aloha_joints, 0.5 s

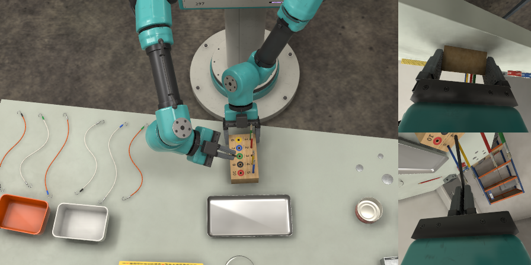R joints -5 58 55 42 65 -76, 791 -55 971, 7 85 -53, -90 28 33, 4. L joints -17 56 112 -126 35 135, 684 -17 830, 62 4 -78, -6 100 0, 80. Camera 1286 -26 2260, -40 -8 -92, -3 100 -7
[-0.295, 0.970, 1.954, -2.191, 0.616, 2.364, 0.85, -0.091, 1.014, 0.963, 0.733, 1.130, -1.321, 0.05]

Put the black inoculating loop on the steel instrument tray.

[-0.295, 0.969, 1.954, -2.187, 0.616, 2.360, 0.74, -0.069, 1.052, 0.896, 0.748, 1.060, -0.950, 0.00]
